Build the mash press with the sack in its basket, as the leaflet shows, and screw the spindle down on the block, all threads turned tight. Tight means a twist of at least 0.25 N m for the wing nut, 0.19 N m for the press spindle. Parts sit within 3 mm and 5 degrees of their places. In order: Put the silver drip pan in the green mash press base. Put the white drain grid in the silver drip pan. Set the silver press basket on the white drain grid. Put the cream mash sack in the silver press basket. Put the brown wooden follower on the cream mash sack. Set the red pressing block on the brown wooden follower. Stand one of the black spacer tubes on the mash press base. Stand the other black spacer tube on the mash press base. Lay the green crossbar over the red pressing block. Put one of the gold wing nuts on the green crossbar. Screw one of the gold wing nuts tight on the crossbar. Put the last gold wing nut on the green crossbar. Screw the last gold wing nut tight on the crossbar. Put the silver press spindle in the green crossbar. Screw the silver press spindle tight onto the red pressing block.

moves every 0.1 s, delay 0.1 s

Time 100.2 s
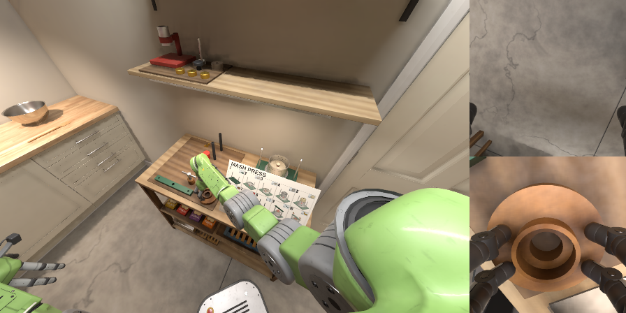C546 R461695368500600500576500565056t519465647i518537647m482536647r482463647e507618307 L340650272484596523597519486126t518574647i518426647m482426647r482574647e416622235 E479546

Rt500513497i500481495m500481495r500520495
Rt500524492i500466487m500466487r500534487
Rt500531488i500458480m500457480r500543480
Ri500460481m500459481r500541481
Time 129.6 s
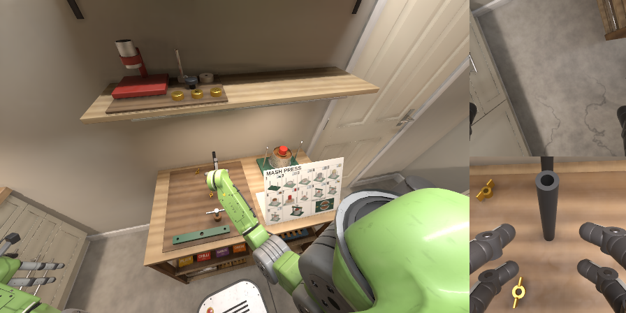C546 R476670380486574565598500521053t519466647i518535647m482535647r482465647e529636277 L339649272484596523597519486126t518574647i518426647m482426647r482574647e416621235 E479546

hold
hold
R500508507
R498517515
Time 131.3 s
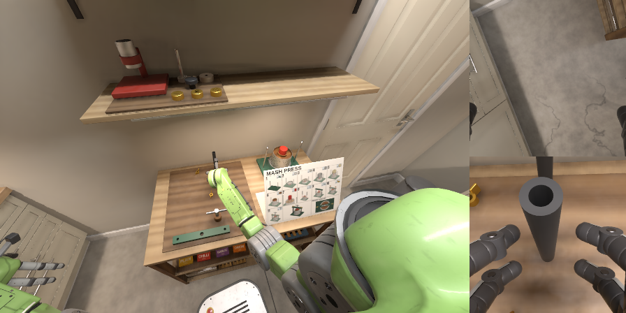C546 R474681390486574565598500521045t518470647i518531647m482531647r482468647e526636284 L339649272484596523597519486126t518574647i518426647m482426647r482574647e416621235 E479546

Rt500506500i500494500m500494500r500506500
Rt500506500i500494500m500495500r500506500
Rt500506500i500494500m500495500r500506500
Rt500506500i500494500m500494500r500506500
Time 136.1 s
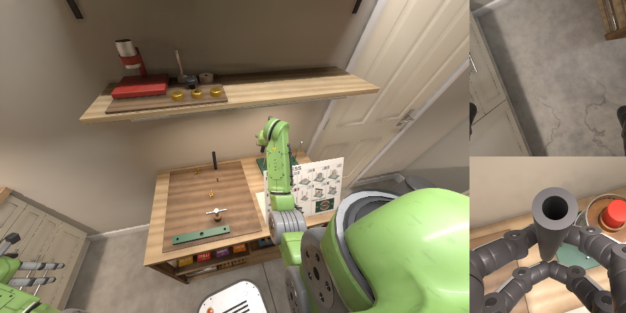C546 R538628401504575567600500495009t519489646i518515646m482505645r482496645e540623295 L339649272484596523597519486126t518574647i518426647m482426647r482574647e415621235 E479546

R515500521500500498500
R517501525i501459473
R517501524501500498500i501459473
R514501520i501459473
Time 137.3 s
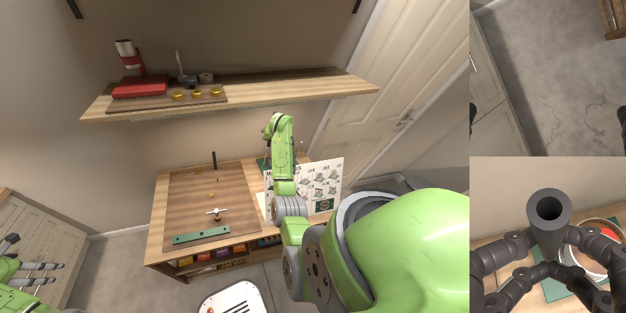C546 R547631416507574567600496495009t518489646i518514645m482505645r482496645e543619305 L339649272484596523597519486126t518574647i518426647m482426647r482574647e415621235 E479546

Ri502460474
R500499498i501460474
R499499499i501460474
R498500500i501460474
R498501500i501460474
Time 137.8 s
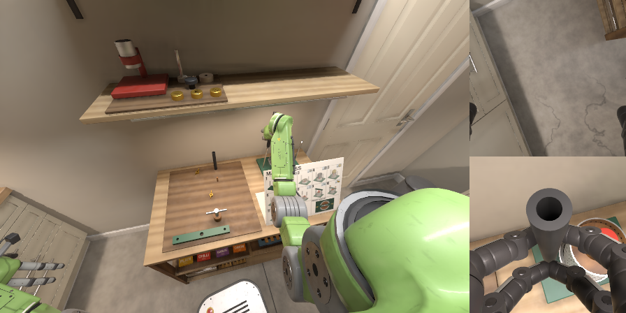C546 R547631416507574567600496495009t518489646i518514645m482505645r482496645e542619305 L339649272484596523597519486126t518574647i518426647m482426647r482574647e415621235 E479546

R499503499i501460474
R501504500499500500500i501460474
R502504501498500500500
R501504501498500500500
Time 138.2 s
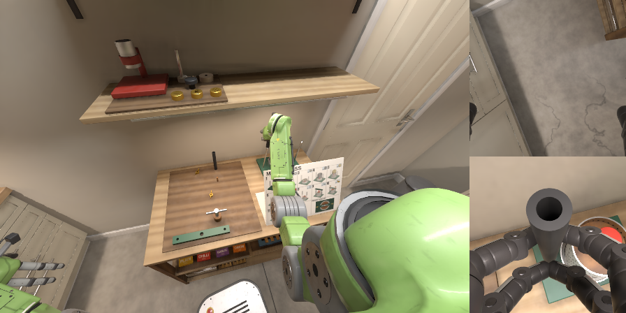C546 R546633417507575566600496495009t518489646i518514645m482505645r482496645e542619305 L339649272484596523597519486126t518574647i518426647m482426647r482574647e415621235 E479546

R501504501498500500500
R501503501498500500500
R501502501
R500501499
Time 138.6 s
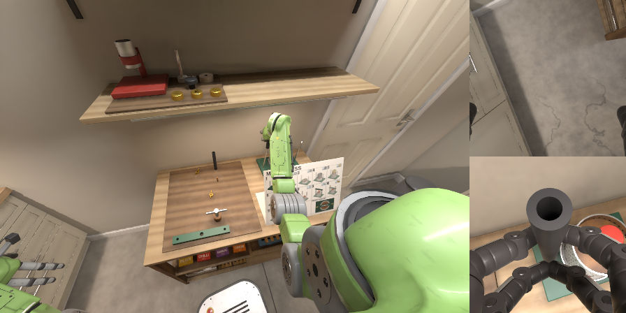C546 R546635418507577564600496495009t518489646i518514645m482505645r482496645e542618307 L339649272484596523597519486126t518574647i518426647m482426647r482574647e415621235 E479546

R500500497
R501500498499500501500
R503501500
R502501501
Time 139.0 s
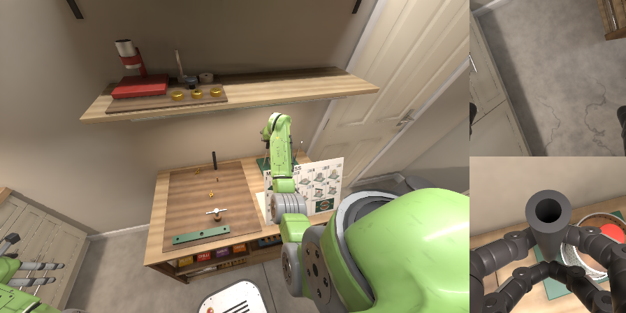C546 R546635418506577563600496495009t518489646i518514645m482505645r482496645e542618307 L339649272484596523597519486126t518574647i518426647m482426647r482574647e415621235 E479546

R499501500
R499501499
R501502497
R501500498500500500500
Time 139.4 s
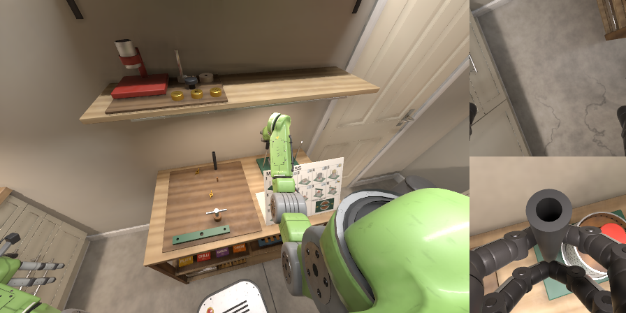C546 R546635418506577563600496495009t518489646i518514645m482505645r482496645e542618308 L339649272484596523597519486126t518574647i518426647m482426647r482574647e415621235 E479546

R501500500
hold
hold
hold
R501512499t501523487i501465479m500468478r500532477
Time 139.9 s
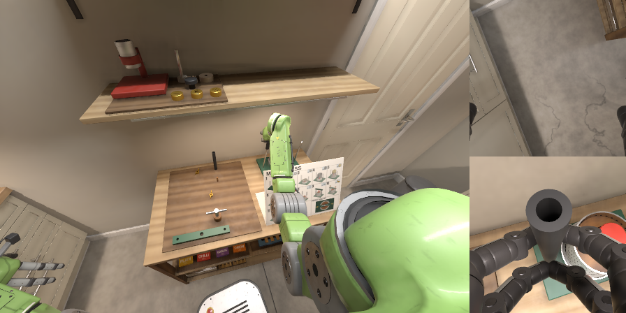C546 R546636418506578563600496495009t518489646i518514645m482505645r482496645e542618308 L339649272484596523597519486126t518574647i518426647m482426647r482574647e415621235 E479546

R501526499t501520490i501469483m500472482r500528482
R501531499t501518492i501472486m500475485r500525485
R500530499499500500500t500516493i501475488m500477487r500523487
R500531498497500500500t500515493i501476489m500479488r500521488
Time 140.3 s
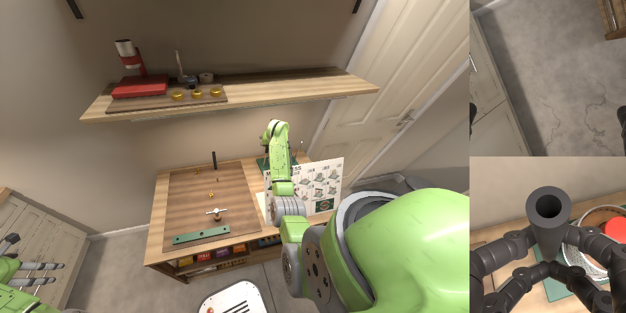C546 R546645418506578563600496495009t518489646i518514646m482506645r482496645e542622306 L339649272484596523597519486126t518574647i518426647m482426647r482574647e415621235 E479546

R500531499495500501500t500514494i501478490m500480489r500520489
R499532500493500501500i501478490m500481490r500519489
R499530500493500501500t500513494i501479491r500519490
R499530500492500501500i501479491m500482490r500518490
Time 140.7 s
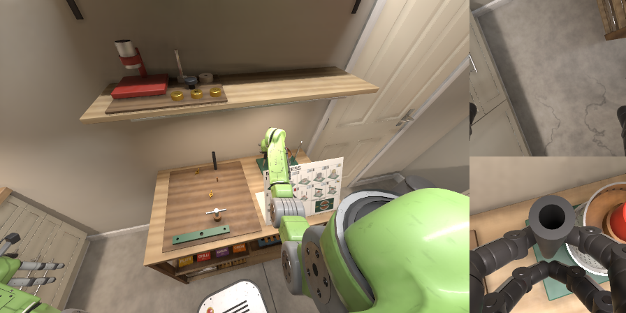C546 R546659418506582557600497495010t518489646i518515646m482506645r482496645e542623307 L339649272484596523597519486126t518574647i518426647m482426647r482574647e415622235 E479546

R500529500492500501500t500512495i501479491
R500528500493499501500i501480491m500482491
R499525500494499501500i501480491
R499518500496500500500t500511495i501479491r500517491
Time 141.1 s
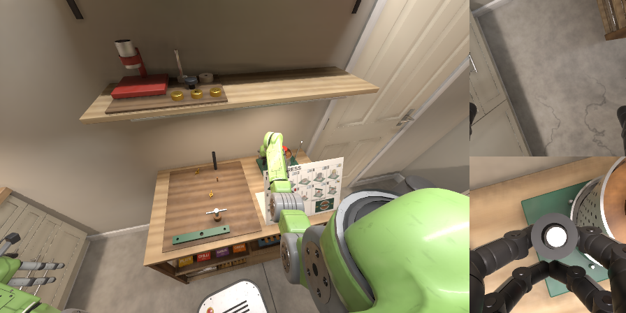C546 R546672418505588547600497495010t518489646i518515646m482506645r482495645e543622311 L339649272484596523597519486126t518574647i518426647m482426647r482574647e415621235 E479546

R499511499498500500500i501479491
R499505499
hold
hold
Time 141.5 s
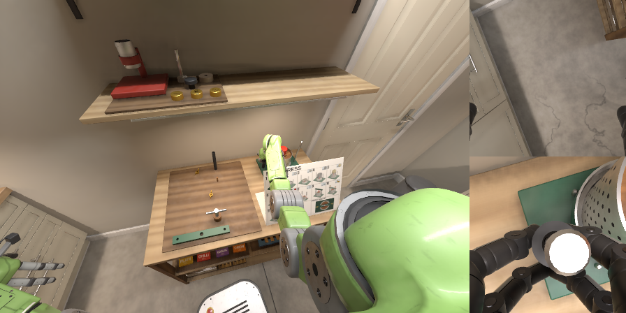C546 R546678417504590544600497495010t518489646i518515646m482506646r482495645e543622313 L339649272484596523597519486126t518574647i518426647m482426647r482574647e415621235 E479546

Ri501480491m500483491
Rt500508497i501485494m500487494r500513494
Rt500503499i500495498m500495498r500505498
Rt500499500i500501500m500501500r500499500
Rt500498500m500501500
Rt500498500i500501500m500502500r500498500
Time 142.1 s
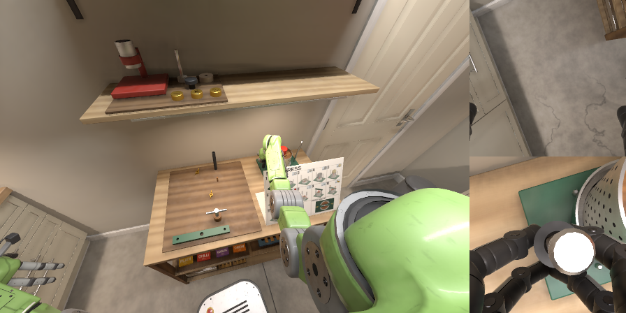C546 R546678418504590544600497495013t518489646i518517646m482507646r482494646e543622313 L339649272484596523597519486126t518574647i518426647m482426647r482574647e415621235 E479546

Rt500497500i500501500m500502500r500498500
R501499499t500494500i500505500m500507500r500493500
Rt500489500i500512499m500514500r500484500
Rt500485500i500516499m500518500r500480500
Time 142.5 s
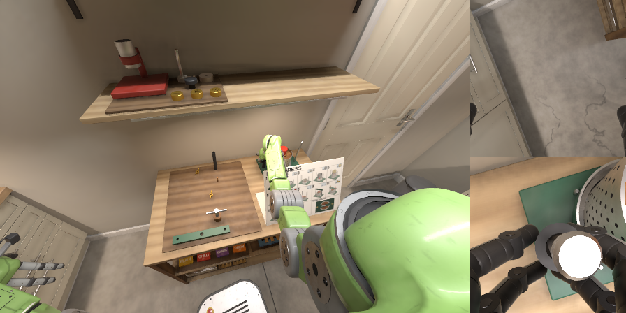C546 R546678417504590543600497496021t518484646i518520647m482512646r482490646e543622313 L339649272484596523597519486126t518574647i518426647m482426647r482574647e415621235 E479546

Rt500489500i500510500m500515500
Ri500503500
Ri500498500
R500498498i500497500
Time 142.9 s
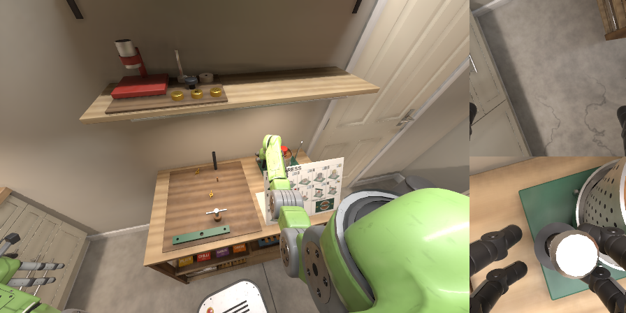C546 R546678417504590543600497496045t518471646i518532646m482528646r482472646e543622313 L339649272484596523597519486126t518574647i518426647m482426647r482574647e415621235 E479546

R500490493
R500482487
R499475482
R497471480
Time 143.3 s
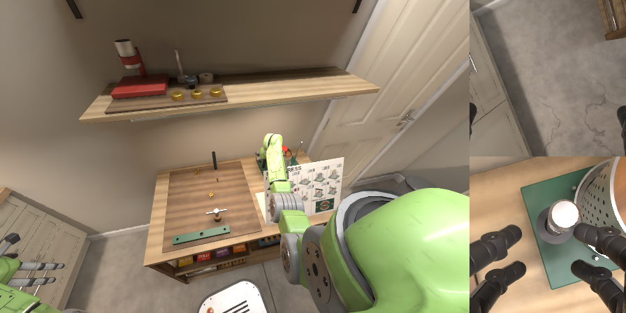C546 R546673414504590544600497496042t518471646i518529646m482529646r482472646e543623310 L339649272484596523597519486126t518574647i518426647m482426647r482574647e415621235 E479546

R492474482501499501500
R485481485502497502500
R472491488502495503500
R459498491503495504500
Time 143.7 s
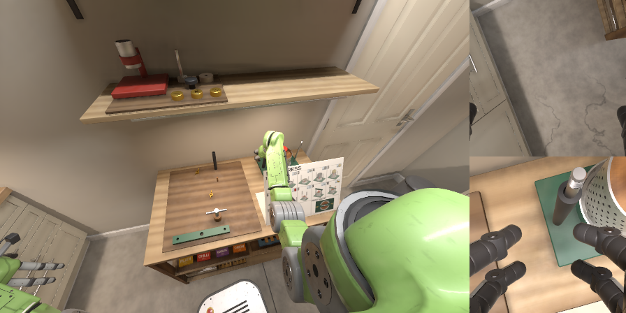C546 R540663407501589546600499499042t518471646i518529646m482529646r482472646e542624303 L339649272484596523597519486126t518574647i518426647m482426647r482574647e415621235 E479546

R449502494503495504500
R443504496503494503500
R442504497503494503500
R442502497504494503500
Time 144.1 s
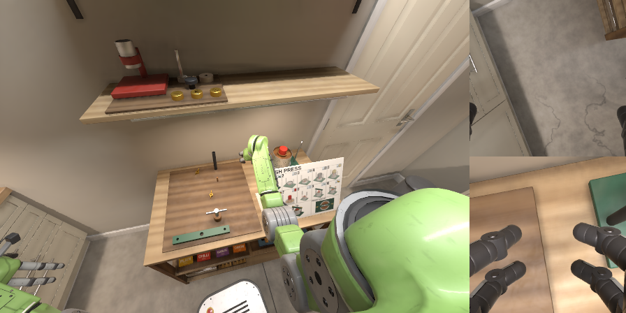C546 R517664405493586550600504507042t518471646i518529646m482529646r482472646e536627299 L339649272484596523597519486126t518574647i518426647m482426647r482574647e415621235 E479546

R442499496505494502500
R442497495505495501500
R443496494506496500500
R444498493507496499500
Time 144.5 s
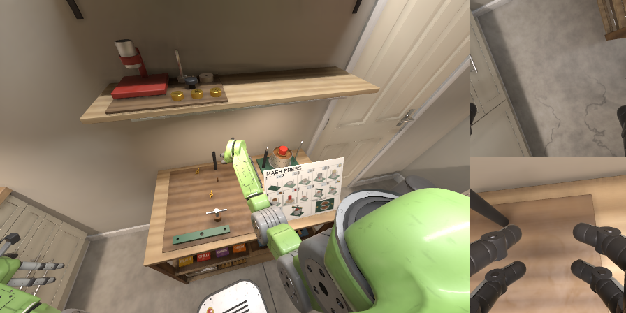C546 R491664403488583555599505515042t518471646i518529646m482529646r482472646e528627298 L339649272484596523597519486126t518574647i518426647m482426647r482574647e415621235 E479546

R452502498508497499500
R462508504507497500500
R476514510506498500500
R487517513505498500500
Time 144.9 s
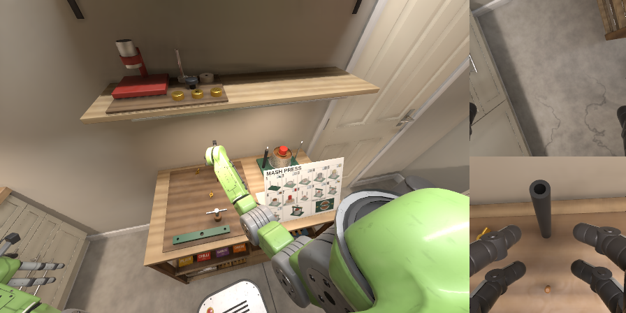C546 R471666404487577563598501520042t518471646i518529646m482529646r482472646e520627299 L340649272484596523597519486126t518574647i518426647m482426647r482574647e416622235 E479546

R496511509503499500500
R501503503
hold
hold
